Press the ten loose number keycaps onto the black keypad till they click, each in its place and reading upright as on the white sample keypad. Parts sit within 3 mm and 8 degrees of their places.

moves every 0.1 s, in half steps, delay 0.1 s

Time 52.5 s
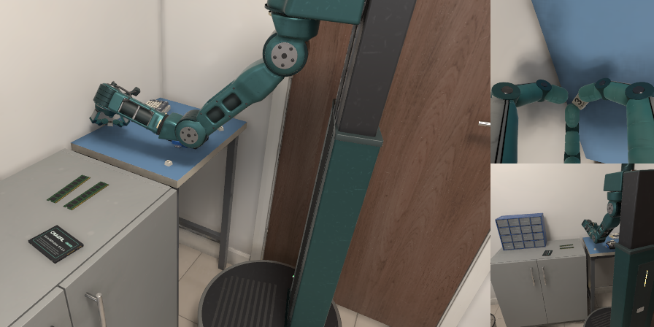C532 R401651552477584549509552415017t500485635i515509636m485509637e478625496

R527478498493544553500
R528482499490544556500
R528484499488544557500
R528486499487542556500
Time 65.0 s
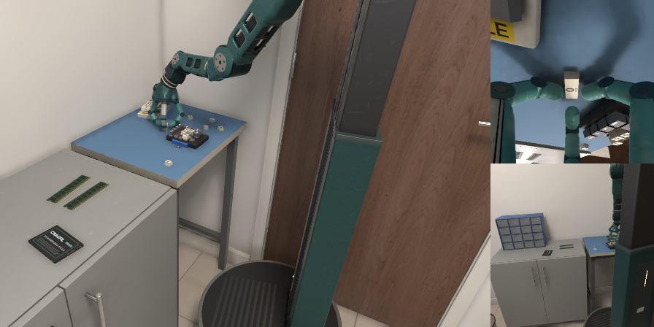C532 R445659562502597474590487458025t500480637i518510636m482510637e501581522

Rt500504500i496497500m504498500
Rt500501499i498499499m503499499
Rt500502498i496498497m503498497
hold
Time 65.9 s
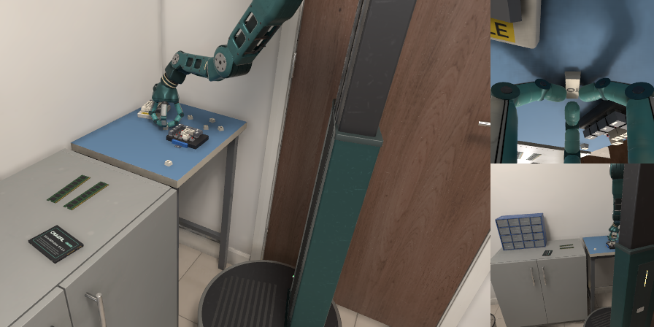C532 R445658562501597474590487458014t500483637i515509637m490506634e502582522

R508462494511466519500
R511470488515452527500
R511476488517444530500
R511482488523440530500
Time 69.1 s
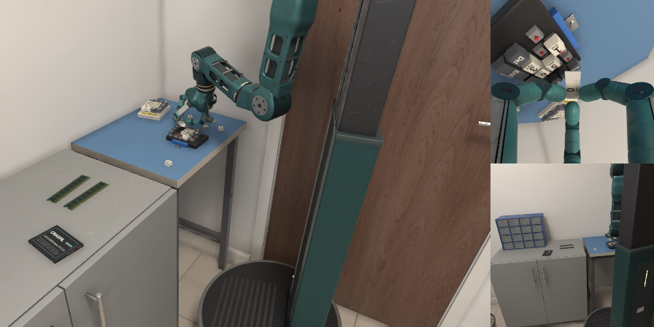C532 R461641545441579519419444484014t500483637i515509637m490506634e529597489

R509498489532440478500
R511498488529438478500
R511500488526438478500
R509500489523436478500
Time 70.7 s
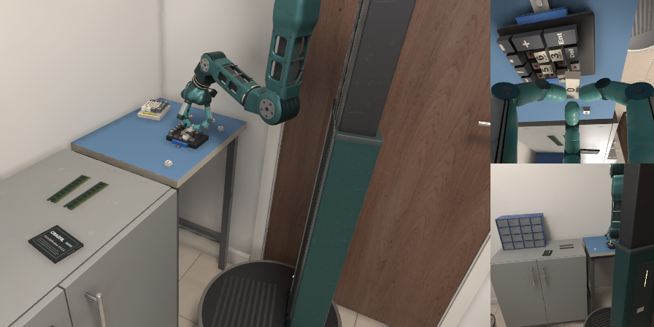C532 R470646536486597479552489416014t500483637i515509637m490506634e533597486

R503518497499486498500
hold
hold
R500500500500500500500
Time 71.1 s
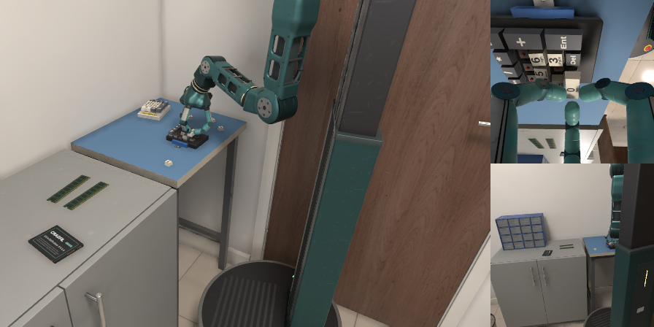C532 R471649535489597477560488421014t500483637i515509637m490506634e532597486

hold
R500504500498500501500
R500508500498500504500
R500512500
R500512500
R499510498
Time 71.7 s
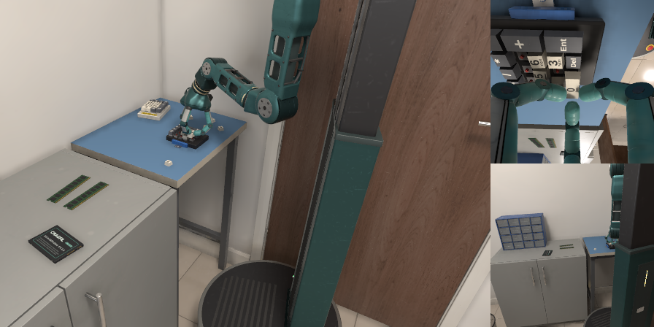C532 R471650535487596476560488421014t500483637i515509637m490506634e533597486

R499508498t500503498i497498498
R500506500t500501499i499499499
Rt500499500i501500500
Rt500498500i501501500m499501500
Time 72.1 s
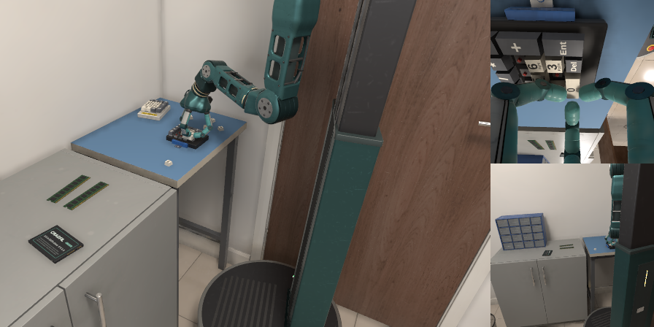C532 R470652535487596476560488421014t500484637i516509637m490506634e533597486

Rt500497501i502501500m498501500
Rt500496501i503502500m497502500
Rt500496501i502501500m497502500
Rt500496501
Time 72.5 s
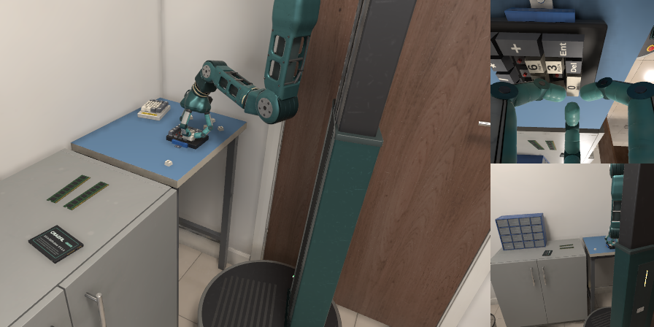C532 R470652535487596476560488421019t500481636i518510637m488507634e533597486

hold
Rt500497501i499500500
hold
hold
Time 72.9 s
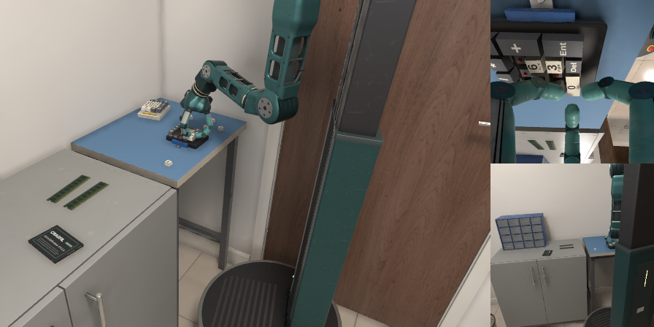C532 R470652535487596476560488421022t500479636i518511637m486508634e533597486

hold
hold
R496480493498502501500t500497501i502501500m496502501
R493462480497502503500m495503502
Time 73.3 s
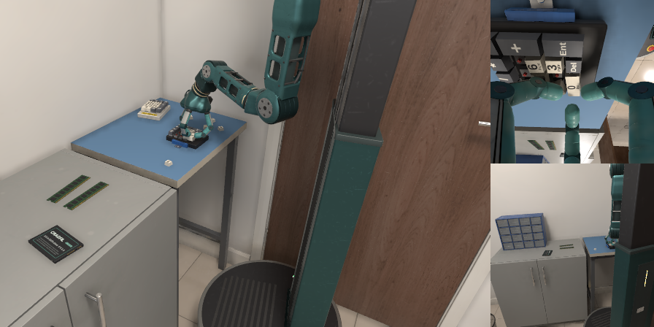C532 R470652535487596476560488421022t500478636i518510637m486508634e533597486

R483462452492506509500t500499500
R474476423488510513500t500501500
R467492405480512514500t500502499m498501501
R464504399478512511500
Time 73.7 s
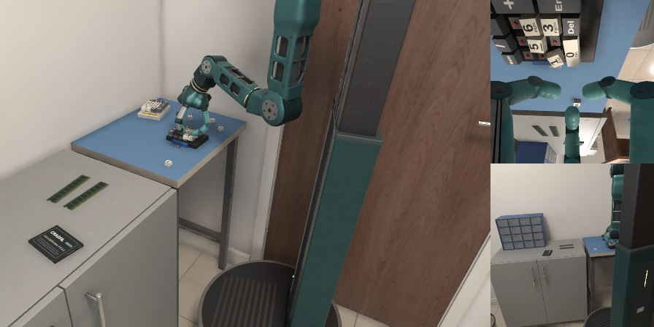C532 R467645526481594472557488419028t500476637i520511637m482510636e536597483

R466516411477510507500
R472524430480508501500
R481530453486506499500
R489530472492504499500
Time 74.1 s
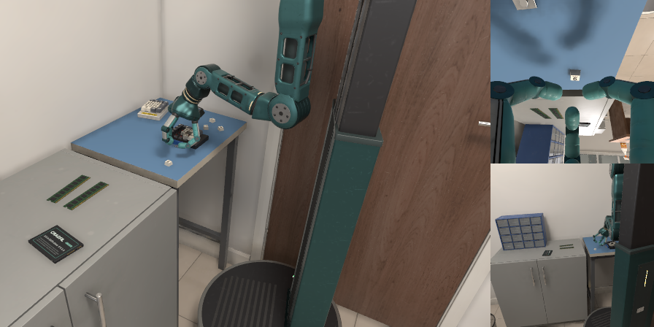C532 R460648507474588460552478417028t500478636i520511637m481511636e540597481

R495520488
R499508496
hold
hold
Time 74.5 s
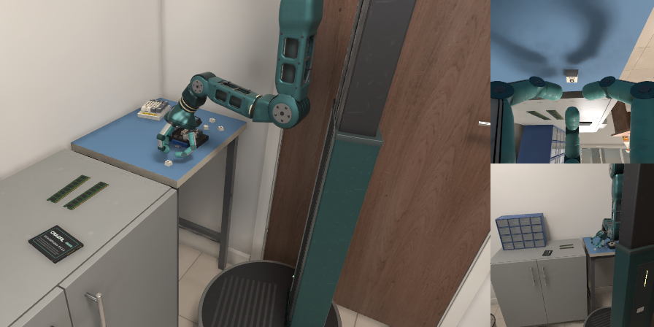C532 R458652503473587458551475417028t500478636i520511637m481511636e540597481

R496512495
R494522490
R491526487
R492522488
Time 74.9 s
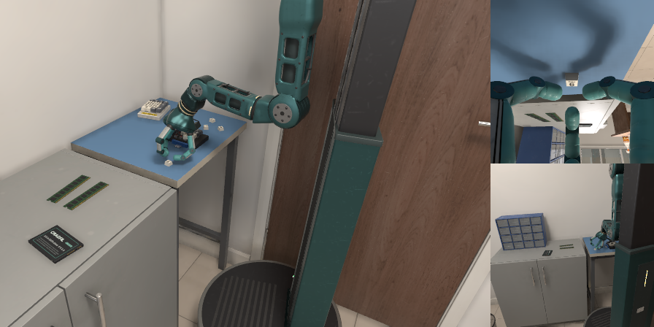C532 R457655502474587457551475417028t500478636i520511637m481511636e540597482

R495516491
R498510494
R497504497
hold
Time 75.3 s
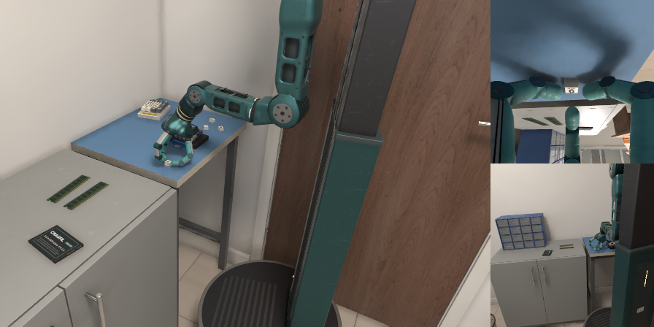C532 R457658500473587458551475417028t500478636i520511637m481511636e540597482

hold
Rt500503500i497498500m502499500
Rt500505500i495497500m504498500
hold
Rt500504500i495497499m504498500
Rt500501500i499499499m502499500
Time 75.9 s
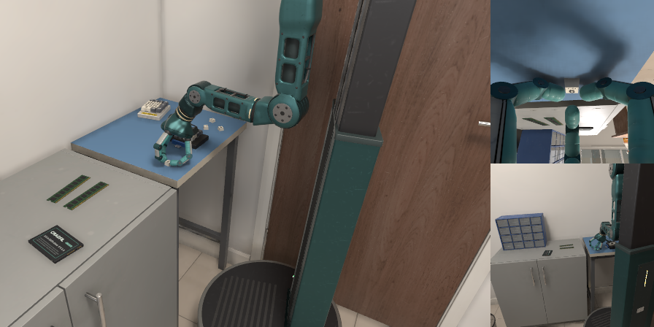C532 R456658500473587458551475417020t500482636i516509637m484509636e540597482

Rt500501499i497498498m502499499
Rt500501498i496498497m503498498
Rt500503498i495497497
hold
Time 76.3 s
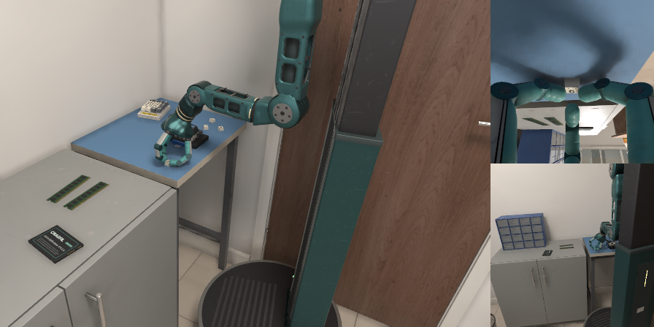C532 R456658500473587458551475417017t500482636i515508636m486508636e540597482

Ri496498498
hold
R500498503
R501482510503508503500
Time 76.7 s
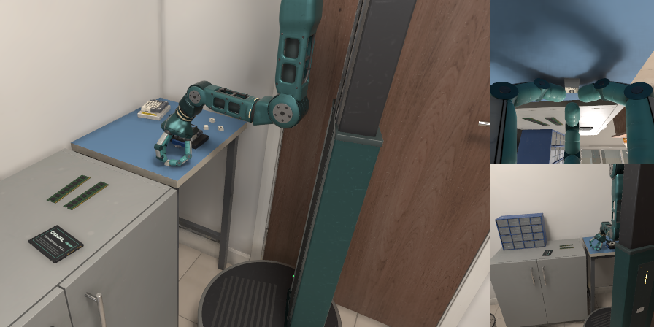C532 R456658500473587458551475417016t500482636i515508637m488507635e540597482

R503464521505518506500
R505460540509532513500
R505466556513546518500
R508474564512556521500
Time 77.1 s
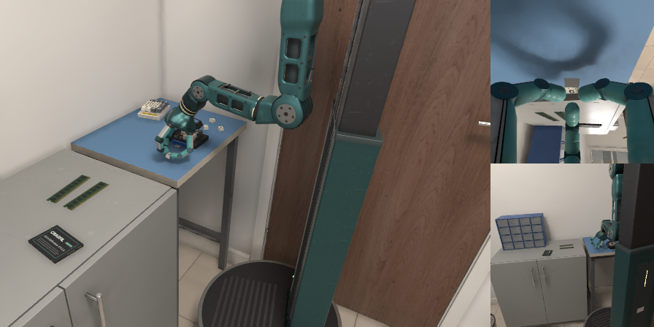C532 R457652505464586464541480411016t500482636i515508637m488507635e543596480

R506478571511562522500
R505482574507564518500
R504484578503566513500
R503486581496568508500
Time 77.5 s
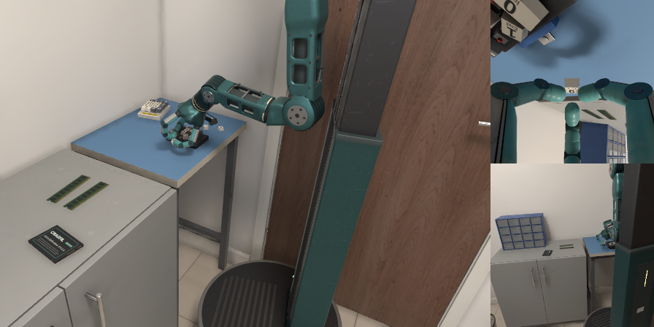C532 R458647520443582491503490400016t500482636i515508637m488507634e549595477

R502488582490568503500
R502492580483566496500
R501496578478562493500
R500500568478554493500
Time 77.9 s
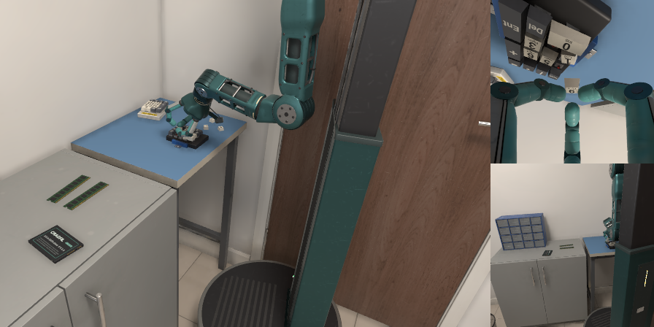C532 R458645538442580514457484411016t500482636i515508637m488507634e541596481

R500506558479546491500
R501514541485532492500
R501518528490522495500
R502514512495512497500
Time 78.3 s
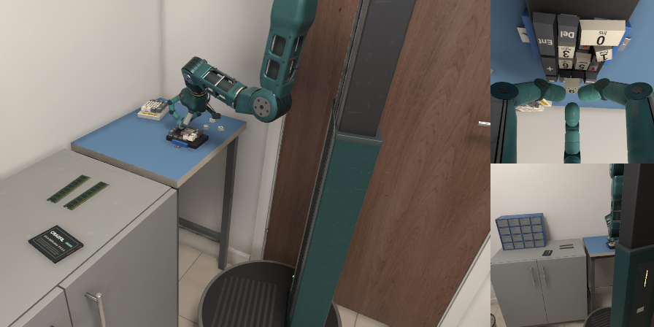C532 R459647551453586520428475435016t500482636i515508637m488507634e527596490

R501506504
hold
hold
R497502500504500499500
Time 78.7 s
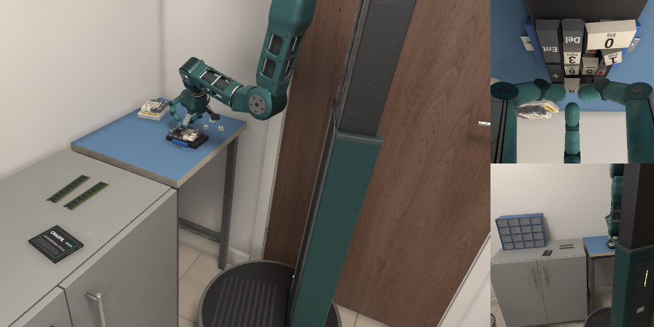C532 R459648552454587520426475438016t500482636i515508637m488507634e526596491

R497506500506500498500
R499512498
R500514500
R500512500
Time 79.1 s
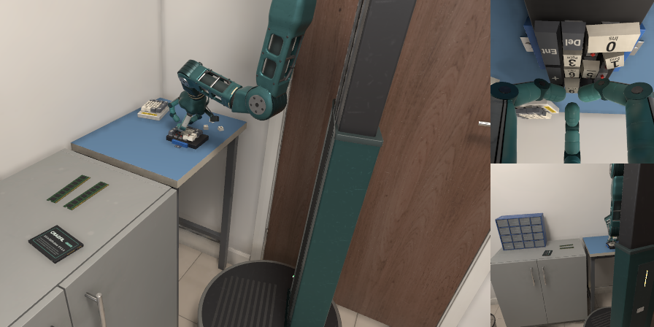C532 R459650552455587522426478437016t500482636i515508637m488507634e526596490

R501508502t500502499i497498499
Rt500501500i499499500
Rt500499500i501500500
Rt500498500i501501499m499501500
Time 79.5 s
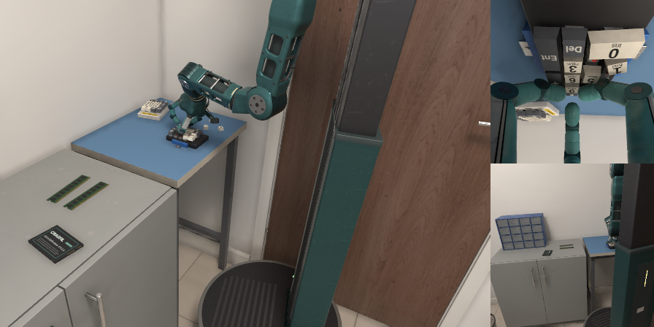C532 R459651552455587522426477437016t500482636i515508637m488507634e526596490

Rt500497500i502501500m498501500
Rt500497500i503502500m497502500
Ri502501500
hold
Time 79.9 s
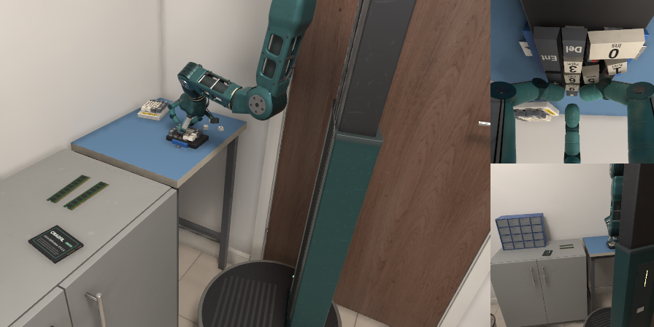C532 R459651552455587522426478437020t500480636i517510637m486508634e526596490

Rt500498501
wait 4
R510480505501506502500t500496501i502501500m498501500
R525462511503514503500
R557462527504532505500t500499500m497502501
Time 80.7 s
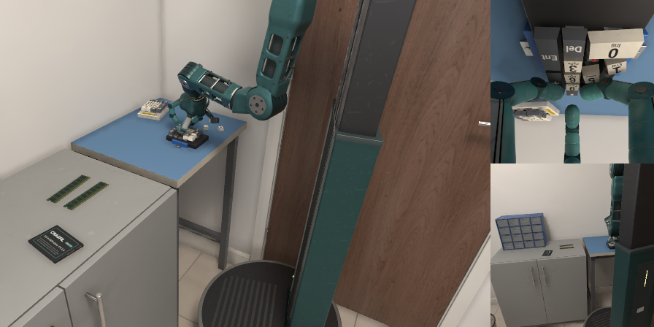C532 R460650552455586523425478438023t500478636i518510637m485509634e526596490

R586478542504548507500t500501500
R605494553502558506500
R609506554498558504500t500501500m498501501
R597516552494554500500
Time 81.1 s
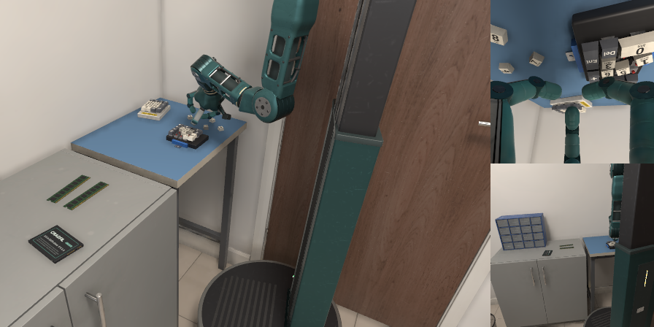C532 R476645560461584538411475463027t500477637i519511637m482510635e531597488

R580526545492546496500
R554530530492532496500
R533532517496518498500
R515522505499508498500
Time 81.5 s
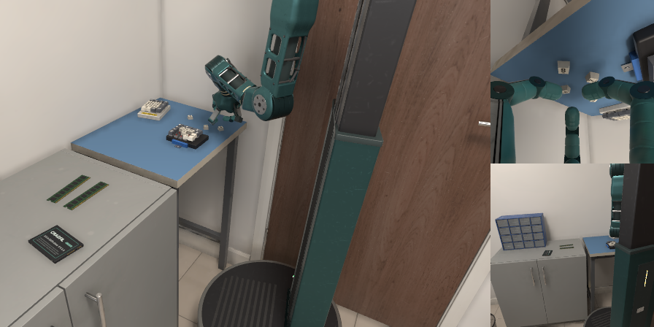C532 R493649570474586544404474494028t500477637i519511637m481511636e530597490

hold
hold
hold
hold
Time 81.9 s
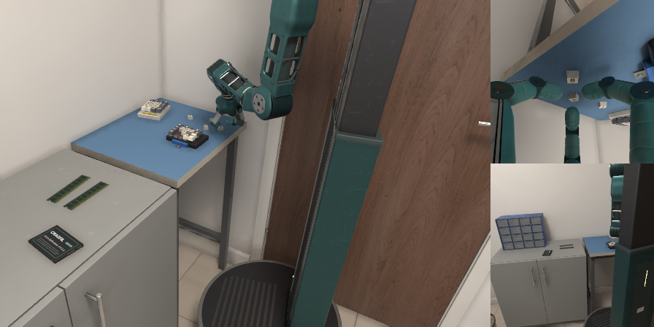C532 R495652570477586544403475498028t500477637i519511637m481511636e530597491

hold
R495510507
R493522514
R492526515
R493522511
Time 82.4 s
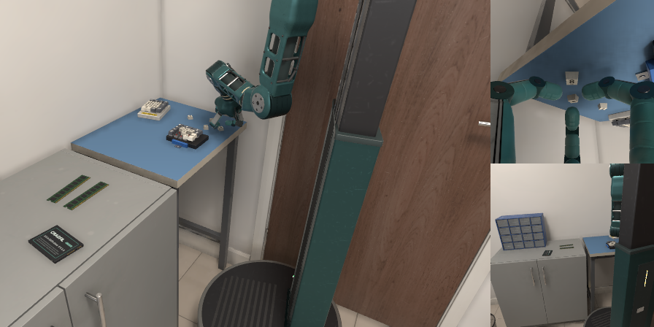C532 R494654572477586544403475498028t500478637i519511637m481511636e529596492

R494516508
R497510505
R500504503
hold
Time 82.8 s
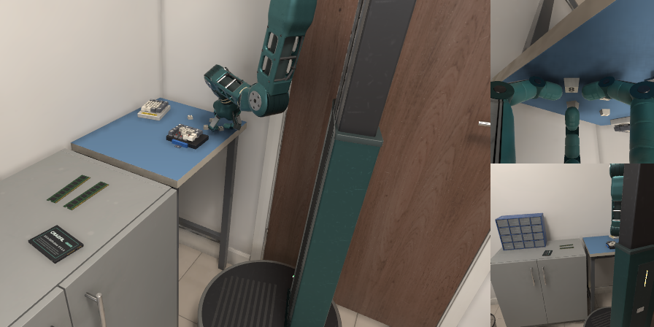C532 R493658574477586544403475498028t500478637i519511637m481511636e527596494

hold
Rt500503500i497499500m502499501
Rt500505500i496497500m504498501
Rt500505500
Rt500504500i495497500m505497500
